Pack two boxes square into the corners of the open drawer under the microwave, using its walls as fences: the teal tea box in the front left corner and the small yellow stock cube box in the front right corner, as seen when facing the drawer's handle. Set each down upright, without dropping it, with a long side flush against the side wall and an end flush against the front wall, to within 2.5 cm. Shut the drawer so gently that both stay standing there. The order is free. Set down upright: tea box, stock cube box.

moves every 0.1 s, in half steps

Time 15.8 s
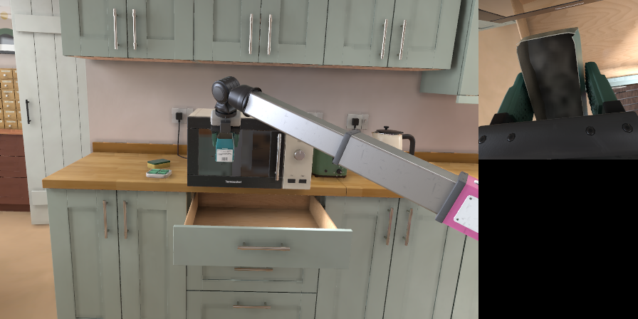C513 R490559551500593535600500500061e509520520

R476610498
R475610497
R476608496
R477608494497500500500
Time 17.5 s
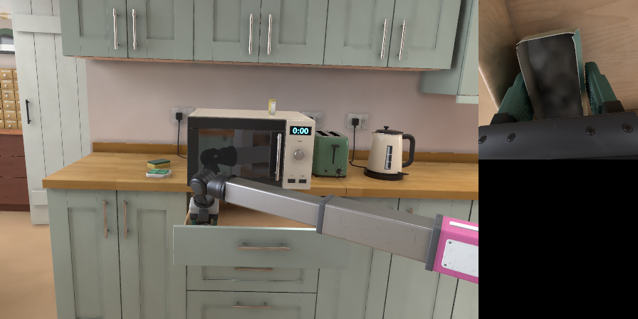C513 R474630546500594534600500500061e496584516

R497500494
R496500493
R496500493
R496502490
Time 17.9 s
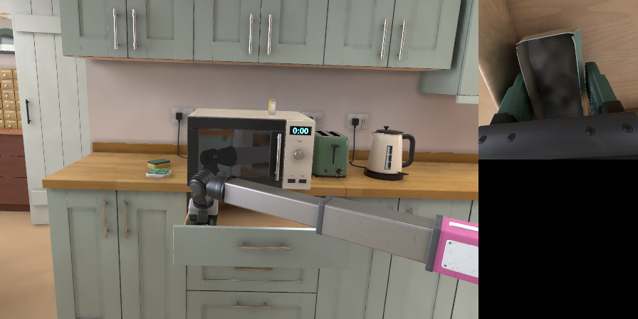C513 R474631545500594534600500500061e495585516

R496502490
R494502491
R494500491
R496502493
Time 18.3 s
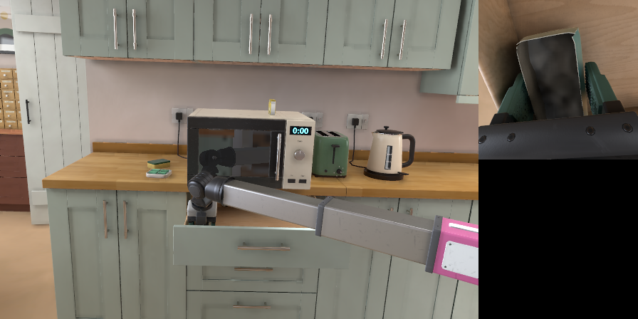C513 R473632543500594534600500500061e494586514

R499502496
R500504497
R500504497
R499504499
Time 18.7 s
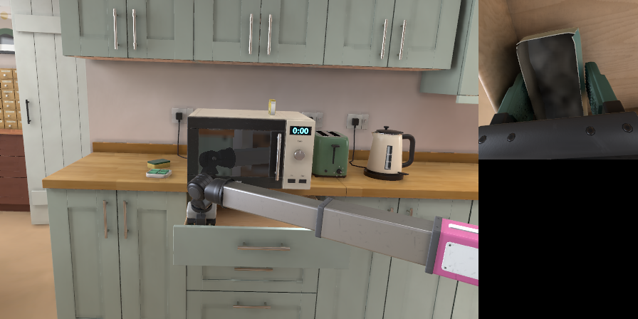C513 R472633543500594534600500500061e494587514

R499496499
hold
hold
R501498499
hold
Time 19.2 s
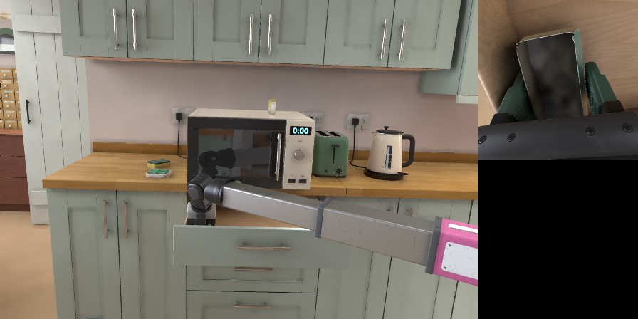C513 R472633543500594534600500500061e494587514

hold
R500496500500500500510
R500496500500500500505
hold
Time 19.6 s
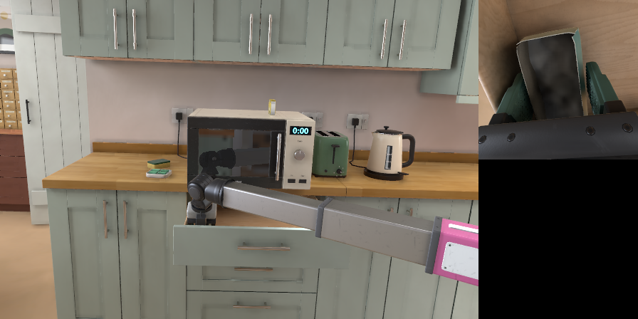C513 R472633543500594534600500500071e494587514

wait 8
R500498500
hold
hold
R499494499
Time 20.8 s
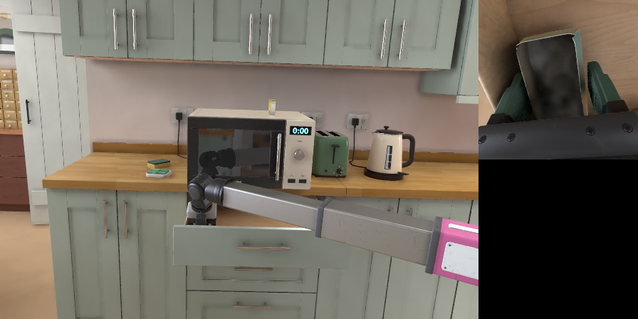C513 R472633543500594534600500500066e494587514

R500474497
R501448499
R504416499
R511396500
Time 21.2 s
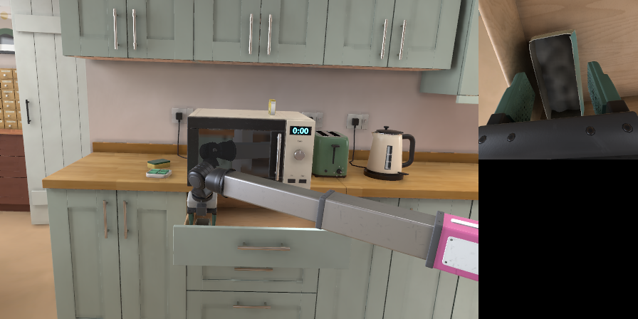C513 R473621543500594534600500500066e494579514

R521384502
R532384504501500499473
R540386506
R544388507500500497500
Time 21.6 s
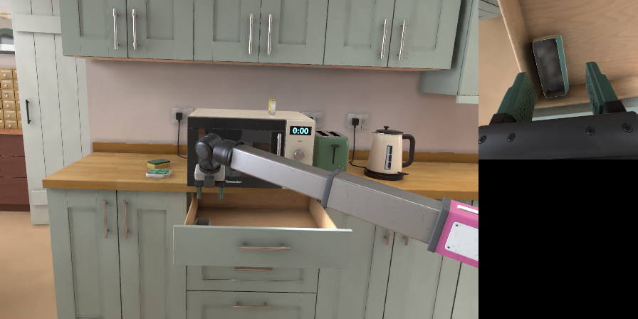C513 R480598544500594535600500500046e500558515

R545390509
R545390512
R545390514500500497500
R545390517
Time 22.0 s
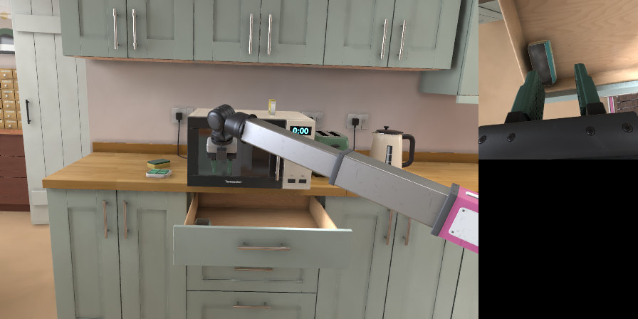C513 R488578547501594534600499500039e508537517

R547392522499500499500
R548394526497500497500
R548396531496502499500
R546398536496500499500
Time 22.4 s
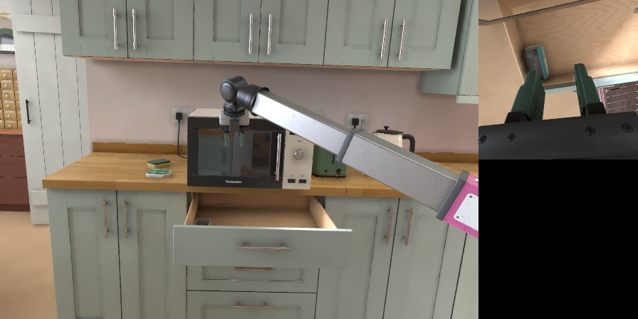C513 R499554553503595532600497500039e516517523

R548400543496500499500
R548402546494500497500
R548406551494500497500
R546410556493500499500
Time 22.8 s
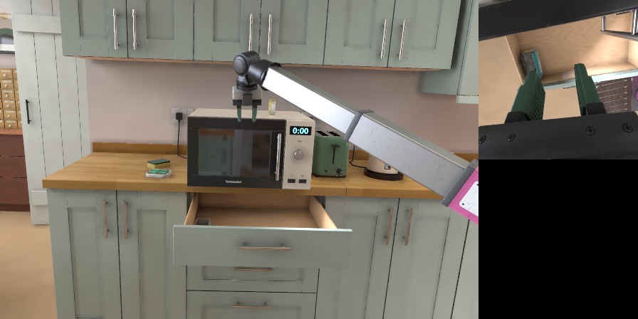C513 R509534564504596528600496500039e524499534

R548412563493500499500
R548418568492500497500
R547426577490500499500
R547436582489500500500
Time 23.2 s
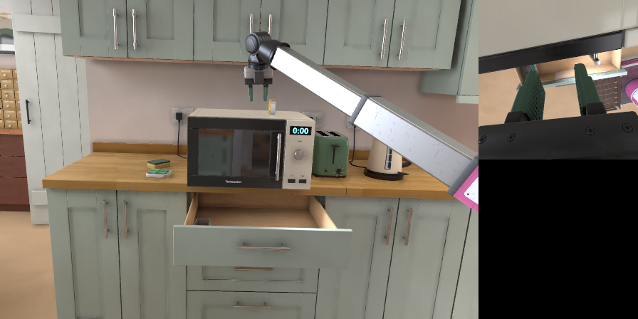C513 R518520576505597522600495501039e532482550

R547448591489500500500
R546458595489500500500
R544474599489498503500
R543488601489498503500
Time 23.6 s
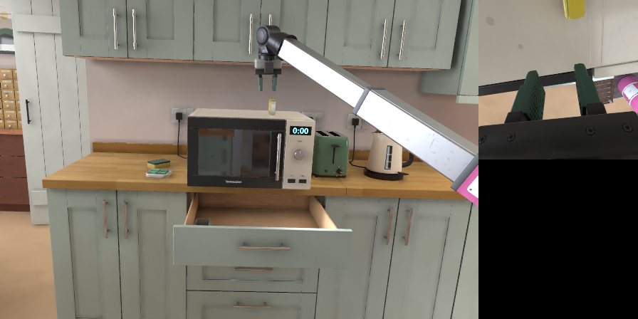C513 R529512599503599512600497502039e541474573

R540502604487498504500
R535510601487500504500
R528514582490500504500
R519514557494500503500
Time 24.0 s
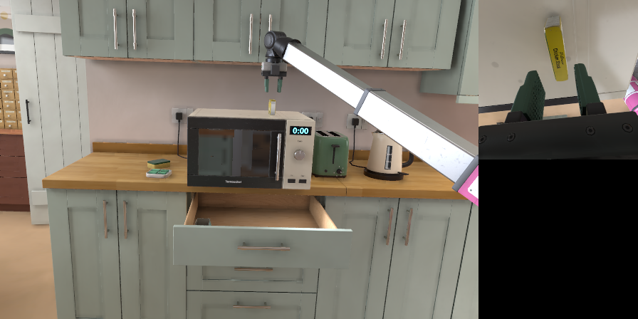C513 R535514618500600504600500503039e548475596

R511508528
R503502509500500500500
hold
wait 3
R497494494
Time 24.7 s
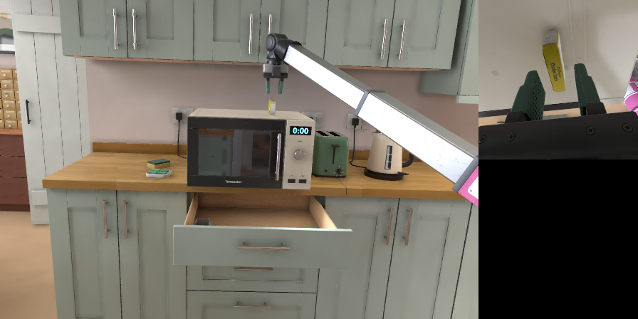C513 R536515621500600504600500502039e550476601

hold
hold
hold
R496516499497500500496
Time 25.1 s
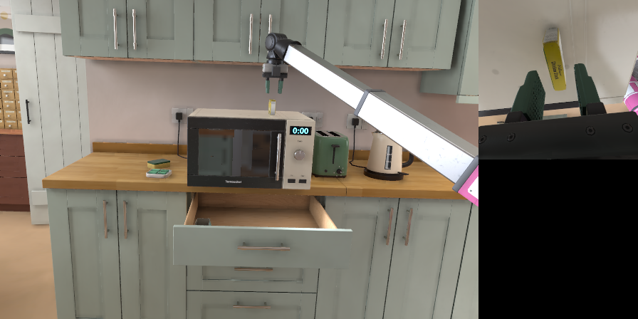C513 R536515621500600504600500503039e550476600

R493538496497502500500
R493554496497502500500
R494556494497502500496
R497548497
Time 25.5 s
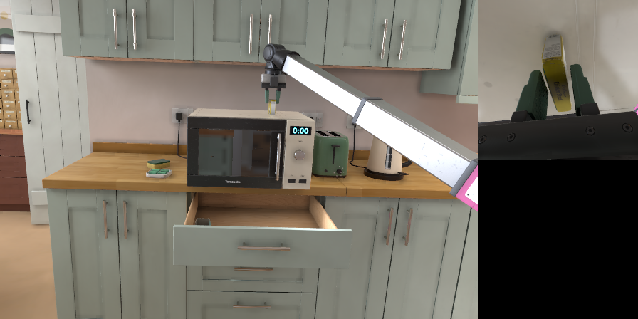C513 R535525620500600501600500501031e549485601

R499532496497500500496
R500514497
hold
hold
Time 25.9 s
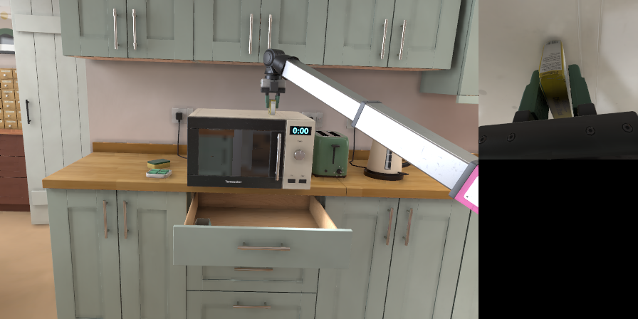C513 R535530620500600500600500501027e549490601

R499498496500500500496
hold
R499496499500500500496
R499496499
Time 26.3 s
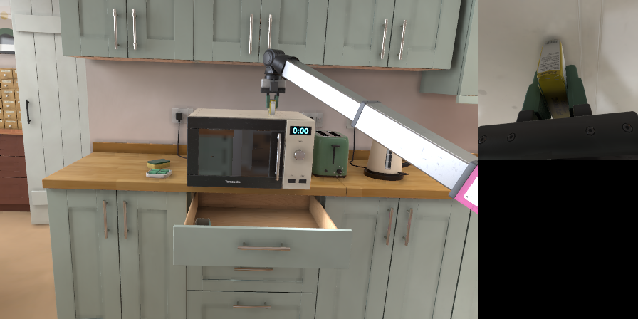C513 R535530620500600500600500501021e549490601

R500496497500500500496
hold
hold
R499496499
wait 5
R501496499
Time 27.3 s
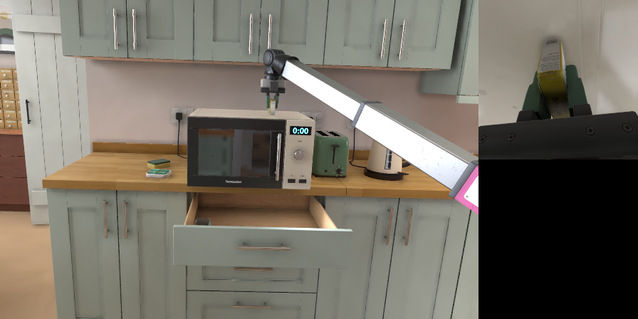C513 R535530620500600500600500501021e549490601

hold
hold
hold
R503482483
R509466463503500500500
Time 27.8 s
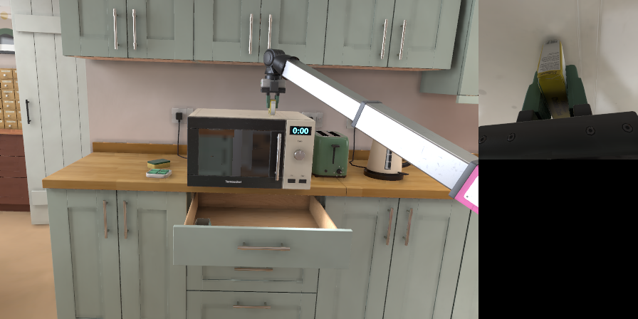C513 R535529620500600500600500501021e549489601

R516458434
R525460411504500501500
R530468397504500501500
R533478391506500500500
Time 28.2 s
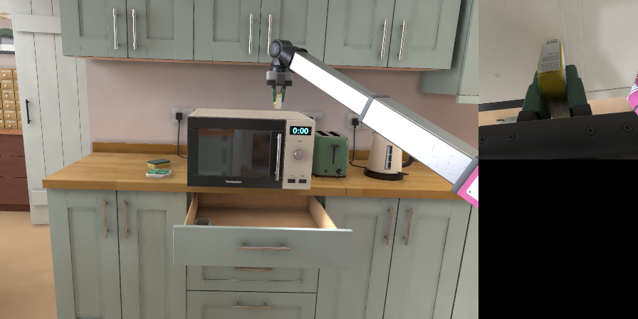C513 R540522603499600503600501501021e554483584

R533484391506500500500
R535490390506500500500
R538496393504500501500
R538502393506502503500
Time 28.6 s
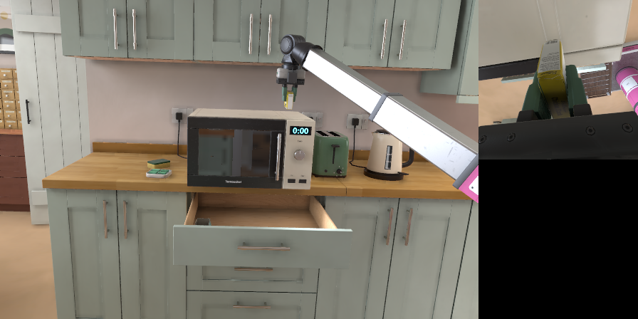C513 R547520581499600507600501501021e562482561

R538514396507502501500
R540526398507500501500
R542540406
R542554414504500501500
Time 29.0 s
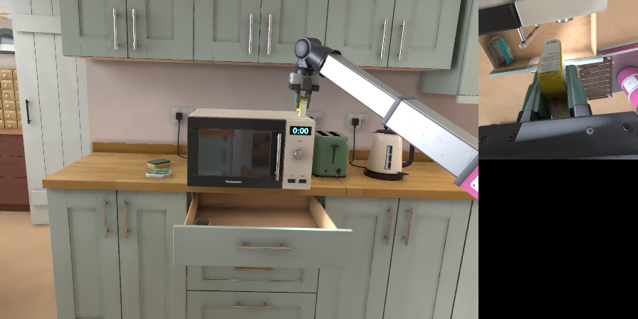C513 R556526561497599511600502501021e572489539

R540570427504500501500
R539582439
R536594454501500501500
R530600465
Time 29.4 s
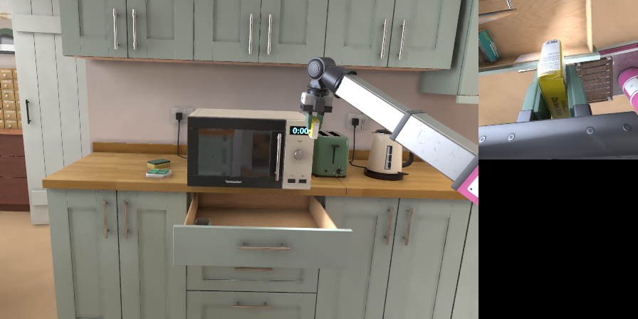C513 R564543548497599513600503501021e581505525

R527602473
R524604479
R521606482497500500500
R519608485496500499500
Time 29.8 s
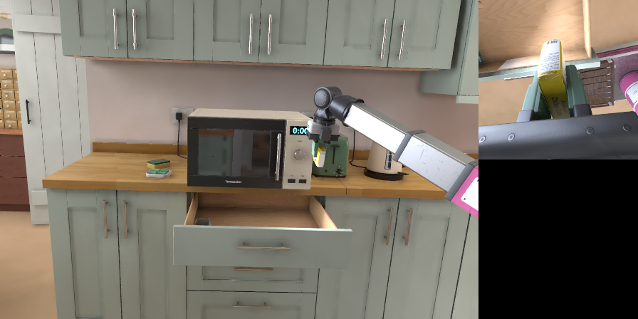C513 R569563544496599513600504501021e586526520

R516608487494502497500
R513608487493502499500
R510608490493500499500
R509610489493500499500
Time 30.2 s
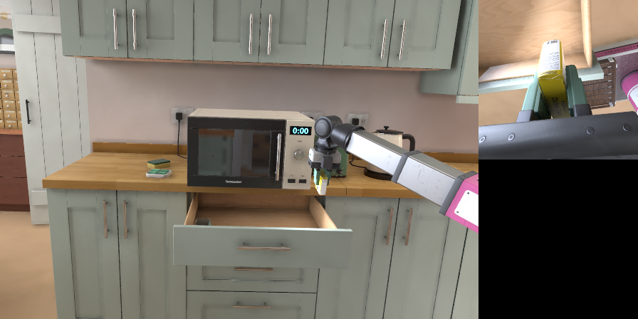C513 R572589542498600508600502500021e589546519

R509608489493500499500
R510608487493500499500
R510608487494500497500
R510608487494500497500
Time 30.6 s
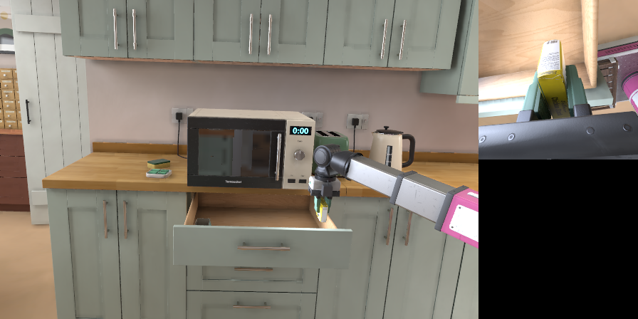C513 R574612539499600503600501500021e591567519

R511600486494500497500
R513590485496500499500
R510570485
R509550489
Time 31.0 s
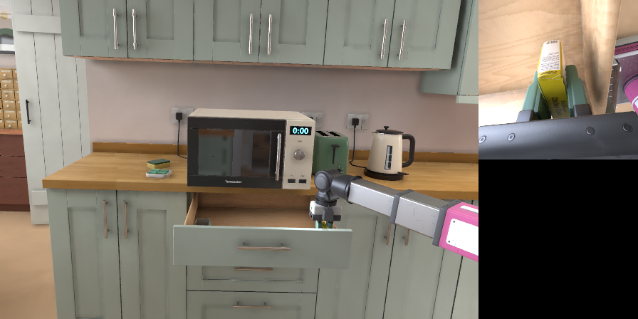C513 R576630537500600500600500500021e593584518

R506524492
R503506497
hold
hold
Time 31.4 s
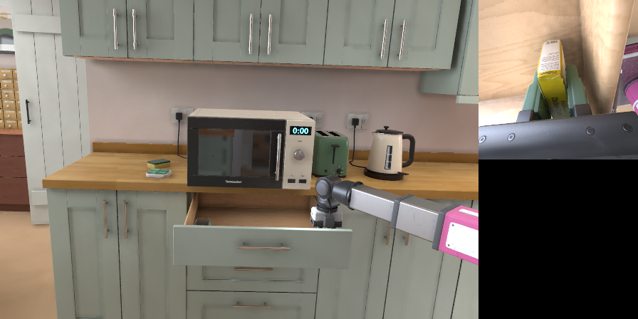C513 R577635536500600500600500500021e593587517

hold
hold
hold
R499498499
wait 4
R501498496
R504500493
R506500492
R504500493
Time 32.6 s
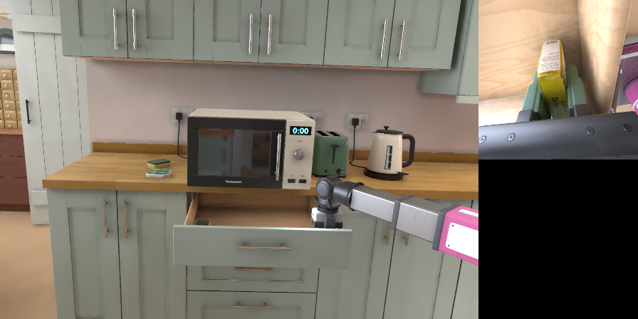C513 R578636535500600500600500500021e594587516

R503500492
R501502493
R501504496
R501504499
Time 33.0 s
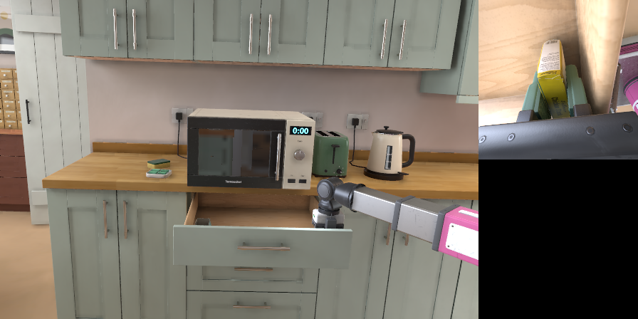C513 R579637534500600500600500500021e595588515

R501504499
R499504499
R499504499
R499498499
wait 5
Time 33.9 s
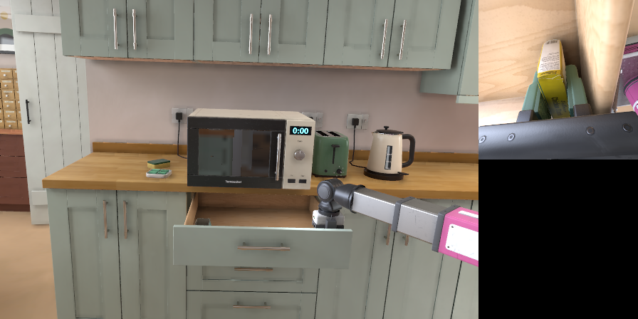C513 R579638534500600500600500500021e595589515

R499498499500500500510
R499496499500500500505
hold
hold
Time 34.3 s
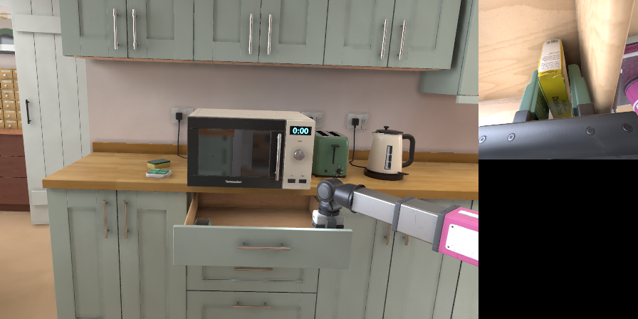C513 R579638534500600500600500500026e595589515

hold
hold
R500476500
R500452500
R499430499
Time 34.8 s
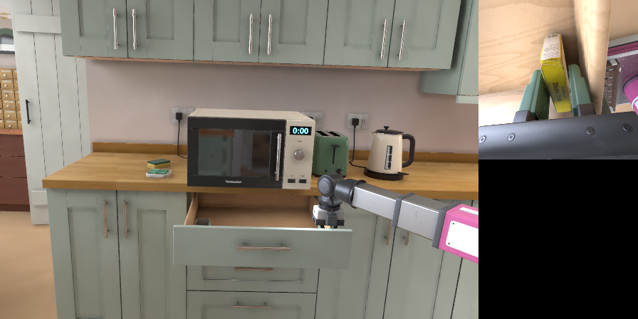C513 R579632534500600500600500500026e595585515

R497422497501502499500
R490428493507508499500
R482442487514516500519
R472454483521524502500
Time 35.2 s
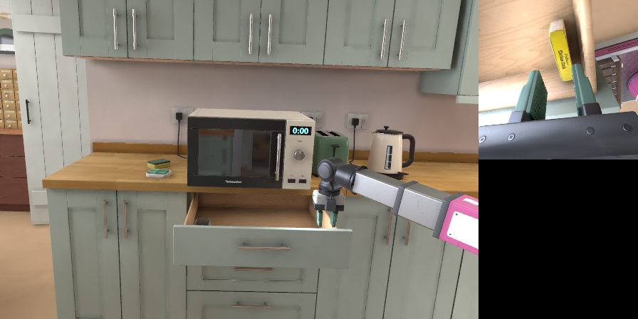C513 R576618533500600506600500492045e593573512

R466460480524528502500
R465466479525528503500
R466468477527528504500
R466472477527528507500
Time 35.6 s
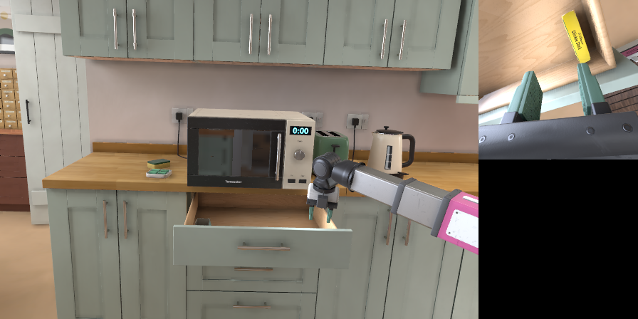C513 R569611528501597525596506473045e587568501

R465478476527528507500
R465482476527526507500
R465486476527526510500
R465490473527526513500
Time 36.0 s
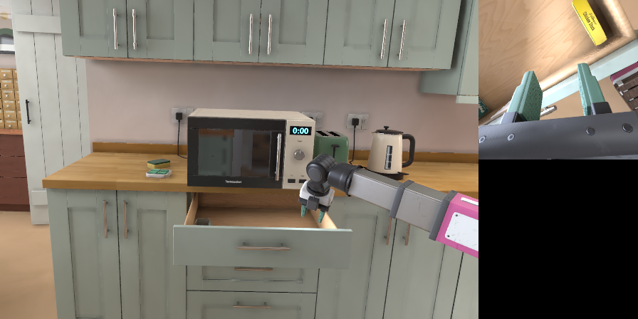C513 R562608524501591542588519457045e581567489

R463496471527526513500
R465500470527524513500
R465504470528522514500
R463508469530522516500
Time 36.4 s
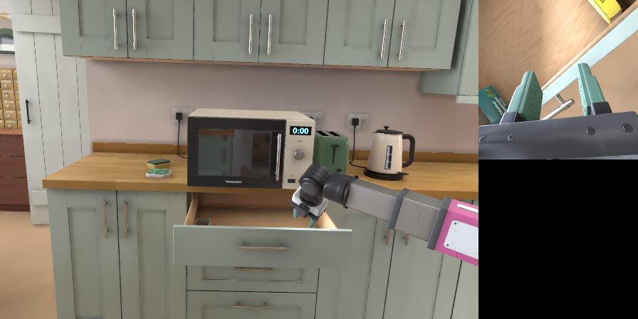C513 R555609518502581559577537448045e575571476

R463512469528522517500
R463516469527520519500
R465518470527518519500
R465520470528518520500
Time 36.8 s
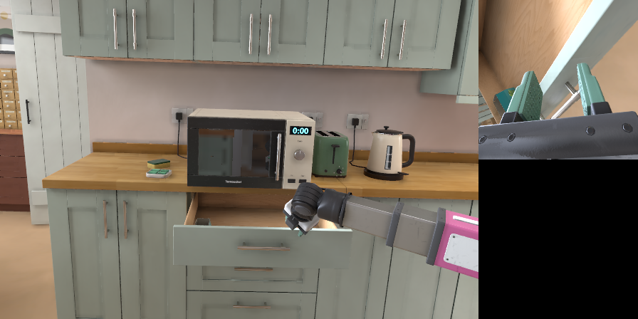C513 R548612512501569572566554447045e569580465

R465522470528518520500
R465522470528516523500
R466524474528514523500
R466524477528514523500
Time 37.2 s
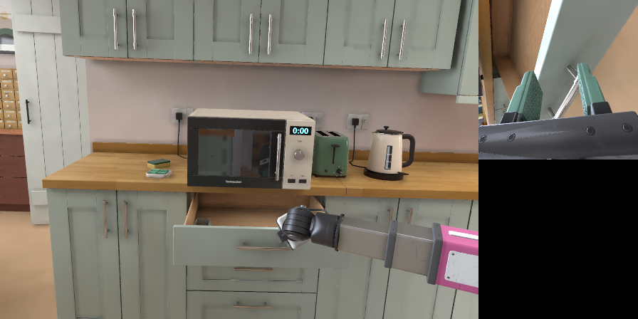C513 R540618506501551586548575455045e563591455

R465522479528512523500
R466522480530512524500
R466520483528510526500
R468520487528508526500
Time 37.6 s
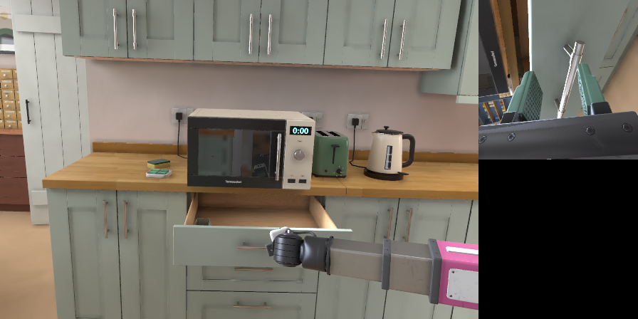C513 R533622502501533594530590469045e557603448

R468518490528506526500
R468518496528506526500
R467518501528504526500
R470516510527502524500
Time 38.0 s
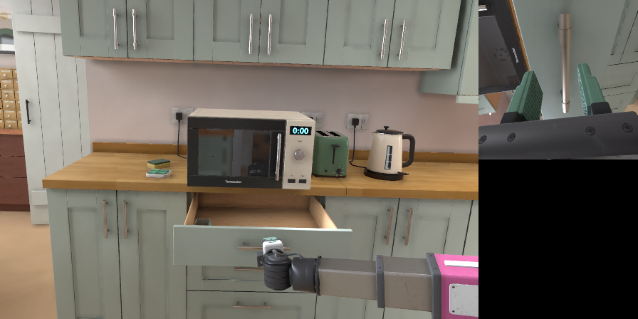C513 R527626501500513599512598487045e551615445

R473516518525502523500
R479514535520502517500
R485510548513500513500
R494504548
